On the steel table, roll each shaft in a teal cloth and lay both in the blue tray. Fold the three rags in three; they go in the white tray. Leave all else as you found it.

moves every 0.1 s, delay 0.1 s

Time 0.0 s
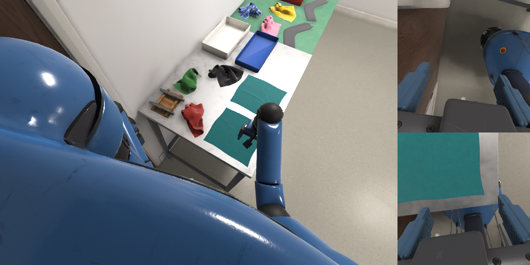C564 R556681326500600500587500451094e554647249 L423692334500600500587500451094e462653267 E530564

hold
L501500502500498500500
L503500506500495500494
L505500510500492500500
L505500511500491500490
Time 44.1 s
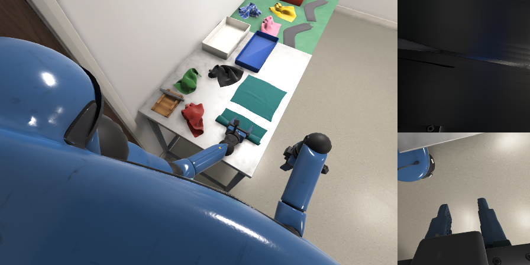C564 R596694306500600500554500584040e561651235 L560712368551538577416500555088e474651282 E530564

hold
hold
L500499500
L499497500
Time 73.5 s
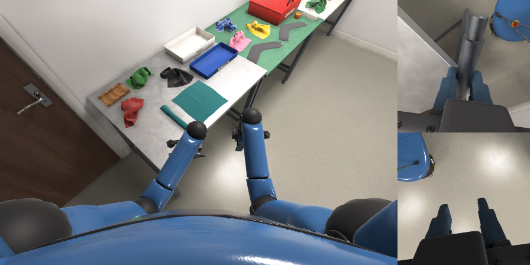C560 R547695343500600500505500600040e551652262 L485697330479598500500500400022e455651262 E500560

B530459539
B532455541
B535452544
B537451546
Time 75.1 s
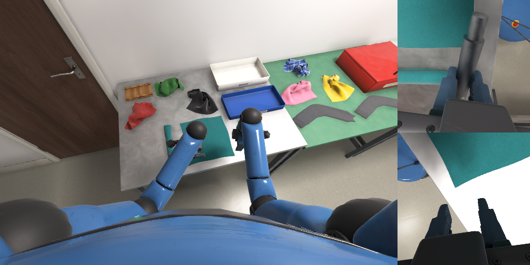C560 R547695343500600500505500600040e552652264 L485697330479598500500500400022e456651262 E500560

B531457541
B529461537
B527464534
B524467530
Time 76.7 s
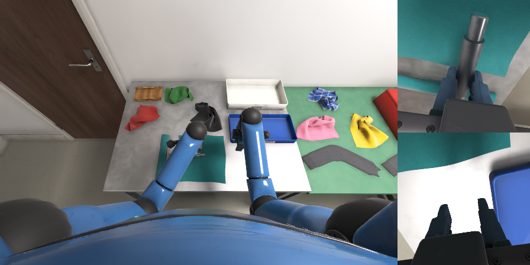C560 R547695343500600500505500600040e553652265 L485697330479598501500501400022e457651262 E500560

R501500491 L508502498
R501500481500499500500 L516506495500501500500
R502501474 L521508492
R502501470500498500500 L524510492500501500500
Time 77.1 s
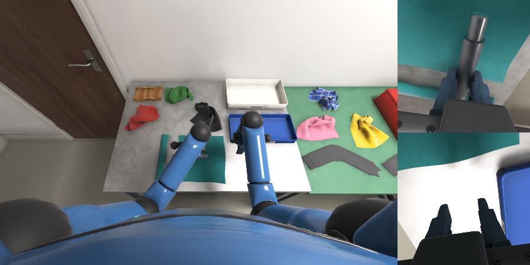C561 R547695338500600500504500600040e553652260 L489698329479598501500500400022e458651262 E500560

R502501469 L525511493
R502501471500499500500 L522511493
R502502475 L515511495499501499500
R500502478 L509510497
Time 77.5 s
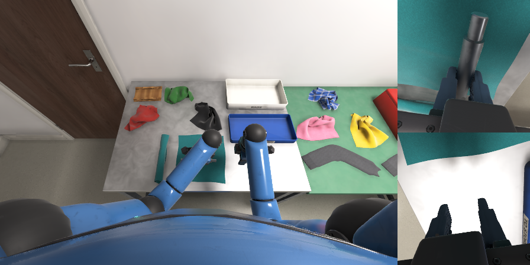C560 R548696324500600500502500600040e553654248 L499705325479598501499500400022e461650263 E500560

R499503480 L504510498
R498504482 L501510499
R498506484 L501510499
R497506486 L501509499
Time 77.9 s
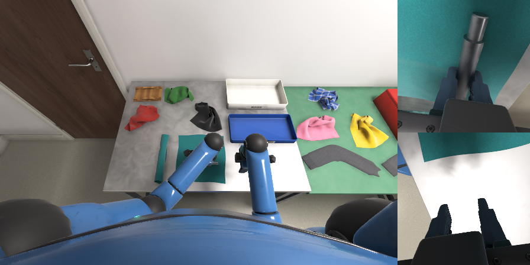C560 R548698316500600500502500600040e554653238 L501710325479598500498499400022e462650264 E500560

R498505488 L501507499
R498504491 L501505500
L500503500
R499500499500499500500
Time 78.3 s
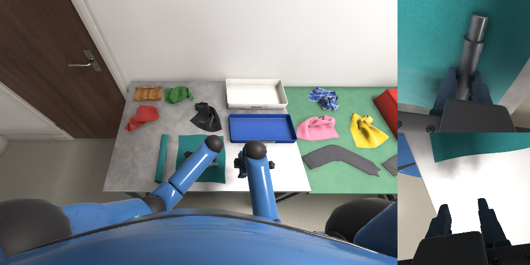C560 R547700311500600500502500600040e555653233 L502714325479598500498500400022e462650264 E500560

hold
hold
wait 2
L500500499
L500502499
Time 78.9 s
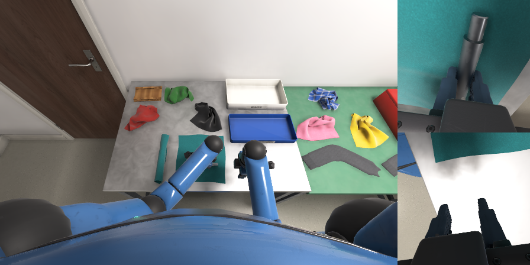C560 R547700311500600500502500600040e555653233 L501714325479598500498500400022e462650264 E500560

L500502500
L501502500501500500500
L500502500
L500502499
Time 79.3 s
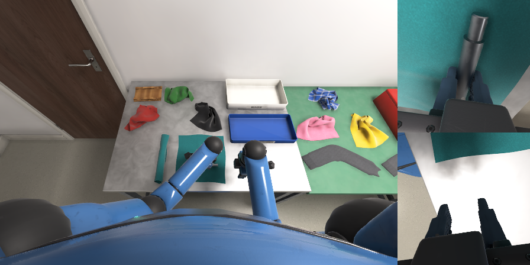C561 R547700311500600500502500600040e555653233 L502716325479598501498500400022e462650264 E500560

L500502499
L500502499
L500498500
hold
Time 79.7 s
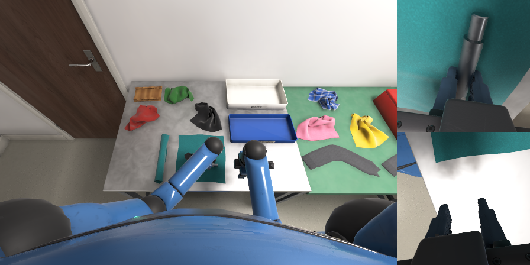C560 R547700312500600500502500600040e555653233 L502716325479598501498501400022e462650264 E500560

L500499500
hold
hold
hold
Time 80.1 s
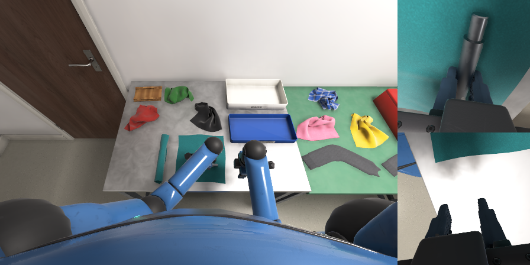C561 R547700311500600500502500600040e555653233 L502716324479598501498500400022e462650263 E500560

L500500500500500500518
hold
hold
hold
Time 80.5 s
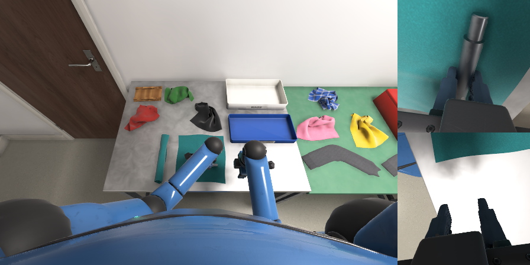C560 R547700311500600500502500600040e555653233 L502716325479598501498500400029e462650264 E500560

hold
hold
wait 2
R496500499 L500489499
R492501497 L501479499500499499500
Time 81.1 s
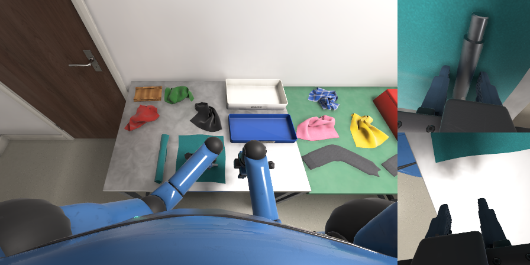C560 R547700311500600500502500600040e555653233 L502716325479598501498500400040e462650264 E500560

R489502496 L502477500500499498500
R487503497 L502479499499500497500
R485503498 L499487497499500496500
R482503499 L494494495500500495500
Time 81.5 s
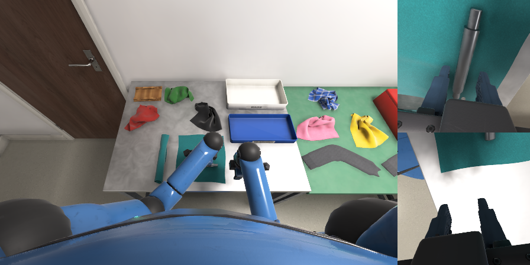C560 R541701310500600500502500600040e556653232 L502706324483599500499500400040e461650263 E500560

R479503500 L488498492500500494500
R476503500 L484498489500500493500
R475503500 L481499487500500493500
R476504500 L479499486500500493500
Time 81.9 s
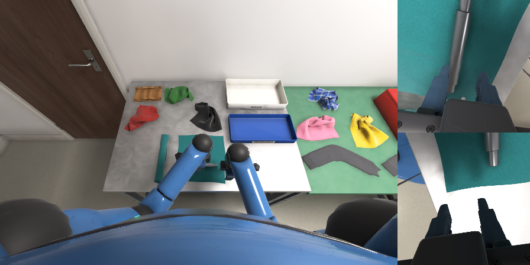C560 R532703310500600500502500600040e557653234 L497705320493600500499500400040e455652257 E500560

R478505500 L481499486500500495500
R481507501 L484501487500500497500
R484512501 L488508489
R487517501 L490515490
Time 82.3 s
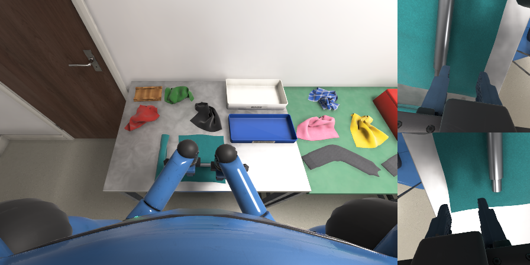C560 R522706310500600500502500600040e557653238 L489706314500600501499501400040e448654247 E500560

R489519501 L492519492
R492517500 L493519493
R496510500 L496512496
hold
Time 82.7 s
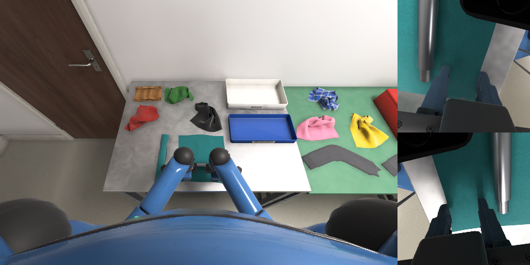C560 R518714310500600500502500600040e557653240 L485713311500600500499500400040e445654242 E500560

hold
R500499500 L500499500
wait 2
R500503500 L500503500
R500506500 L500506501499500499500
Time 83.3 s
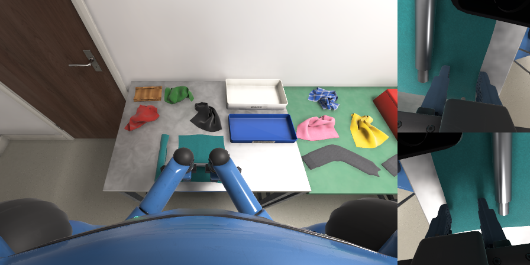C560 R518714310500600500502500600040e557654240 L485714311500600500499500400040e444654242 E500560

R500506500 L500507501
R500506500 L500506500
R500505500 L500505500500501500500
R500503500 L500503500
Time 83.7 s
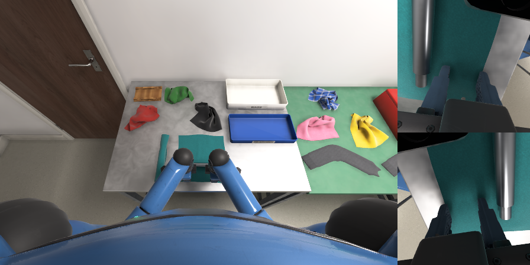C560 R518717310500600500502500600040e556654240 L485717311500600499499499400040e445654242 E500560

R500502500 L500502500
hold
R500502500
hold
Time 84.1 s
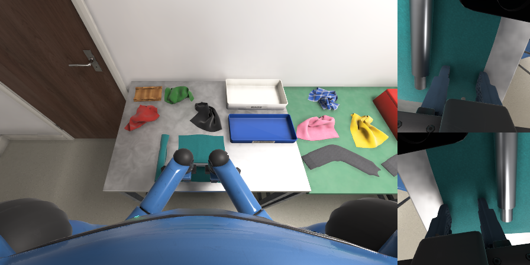C560 R518717311500600500502500600040e556654241 L485717311500600500498500400040e445654243 E500560

hold
R500502500500500500494 L500502500500500500495
R500502501500500500490 L500502501500500500490
R500502502 L500502502
R500502503500500500490 L500502503500500500490
R500502502500500500494 L500502502500500500496
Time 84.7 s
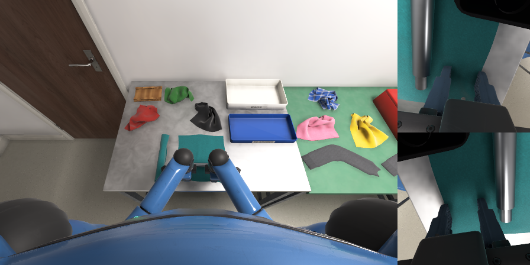C560 R518717311500600500502500600032e556654242 L485717312500600500498500400030e445654243 E500560

R501502502500500499490 L500502502500500500490
R501502502500500499490 L500502502500500500490
R500502502500500500490 L500502502500500500490
R500502503500500500495 L500502503500500500495
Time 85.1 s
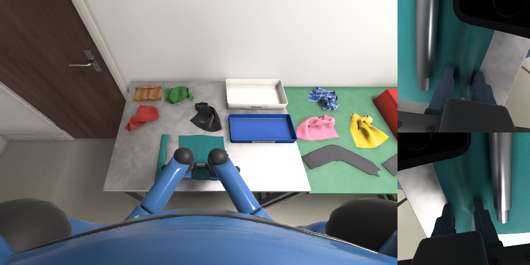C560 R518717312500600500502500600022e556654242 L486717313500600500498500400022e445654244 E500560

R501502503500500500490 L500502503500500500491
R501502502500500500495
R501502502500500500497 L500502502
R501502503 L500502503500500500497
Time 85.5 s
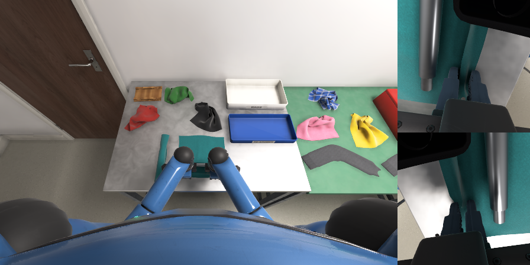C560 R518717313500600500502500600011e555654243 L486717314500600500498500400018e446654245 E500560

R500502503500500500496 L500502503500500500495
R500502502
R501502502500500500494 L499502502
R501502502 L499502502
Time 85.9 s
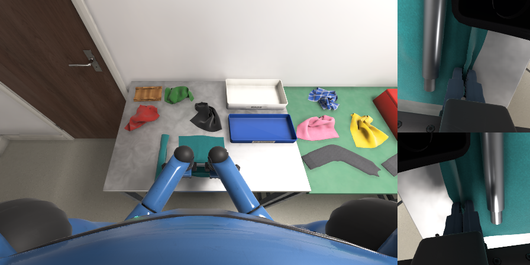C560 R518717314500600500501500600004e555654244 L486717314500600500498500400007e446654245 E500560

R501502502500500500495 L500502502
hold
hold
hold
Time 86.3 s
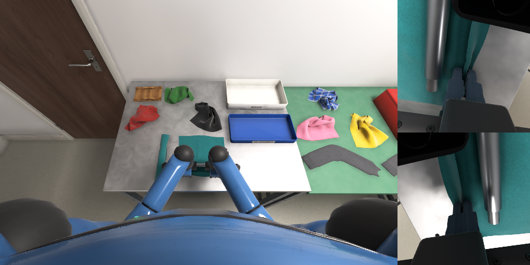C560 R518717315500600500501500600002e555654244 L486717315500600500498500400007e446654246 E500560

R500499500 L499499501
R500495501 L499495502
R501492502 L500492503
R501490503 L500490503
R500490503 L500490502
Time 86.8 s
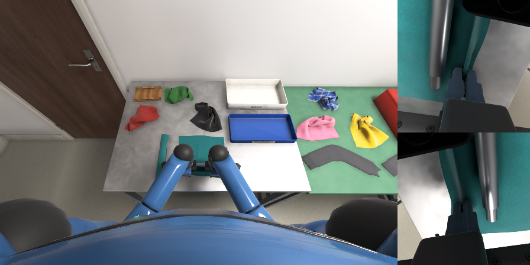C560 R518716315500600500501500600002e555654244 L485716315500600500498500400007e447654246 E500560

R500491503 L500491503
R500492505 L500492505
R500492506 L500492506
R500493507 L500493507
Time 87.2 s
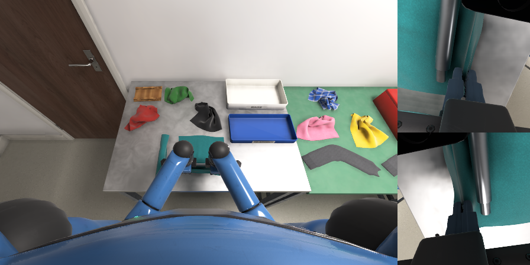C560 R518712316500600500501500600002e554654245 L485712317500600500498500400007e447654247 E500560

R501494508 L501494508
R501496508 L501496508
R500498508 L500498508
R500499508 L500499509
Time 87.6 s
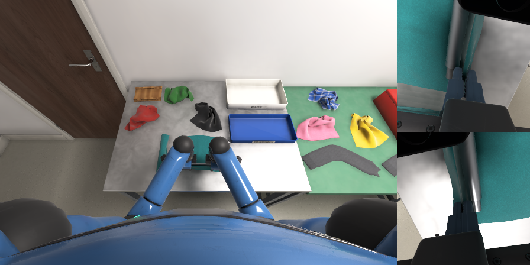C560 R518709320500600500501500600002e553654248 L486709321500600500498500400007e449653250 E500560

R500499509 L500500509
R500500510 L500500509
R501501509 L500500509
R501501509 L500502509
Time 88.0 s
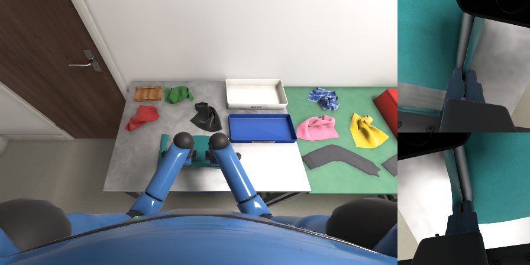C560 R518709324500600500501500600002e551653251 L486709325500600500498500400007e450653253 E500560

R500502509 L501503509
R500503509 L501503510
R500504509 L500504509
R500504508 L500504508
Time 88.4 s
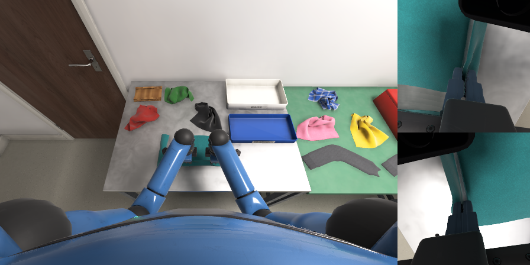C560 R518710328500600500501500600002e550653255 L486710329500600500498500400007e452653257 E500560

R500504506 L500503506
R501502503 L500502503
R501500501
hold
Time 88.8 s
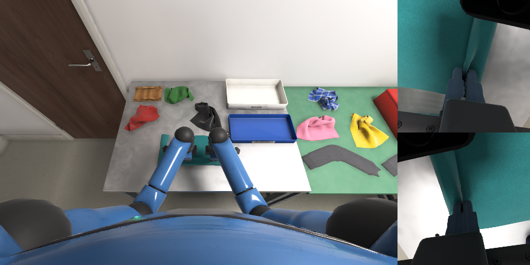C560 R518711331500600500501500600002e549653257 L486711332500600500498500400007e453652259 E500560

hold
hold
R500500500500500499514
R500500501500500499506 L500500501
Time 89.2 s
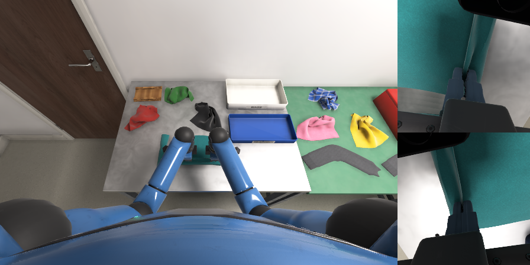C560 R518711331500600500501500600002e549653257 L486711332500600500498500400007e452652259 E500560

R500500502499500500512 L500500503500500500507
R500500504 L500499504
R500500505500500500512 L500499505500500500516
R500500505 L500500505
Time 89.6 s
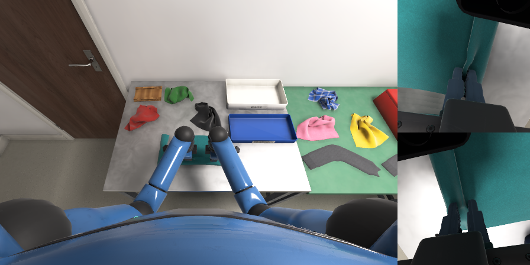C560 R518711332500600499502501600007e548653259 L486711333500600500498500400007e453652260 E500560

R500500505500500500524 L500500505500500500523
R500500505 L500500505
R500499506500500500531 L500500505500500500506
R500498506 L500499506
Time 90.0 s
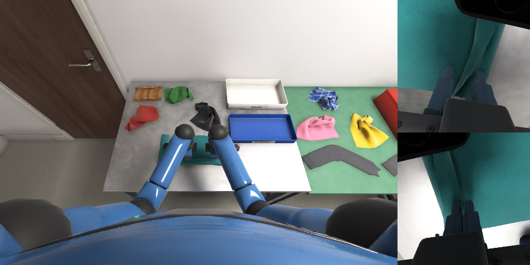C560 R518711334500600499502500600012e548652260 L486711335500600500498500400030e454652262 E500560

R500498506501500500515 L500498507500500500505
R500498506 L500497507
R500497506500500500503 L500496506500500500504
R500496506 L501497505
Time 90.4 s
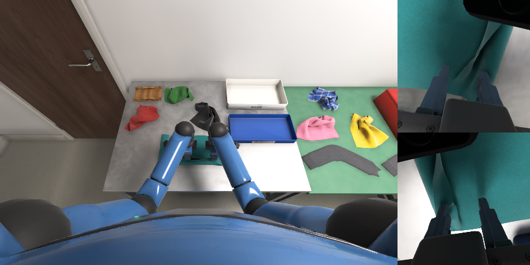C560 R518711337500600500502500600042e547652263 L486711338500600500498500400041e454651265 E500560

R500497505 L501498504
L500498502
hold
R500499500
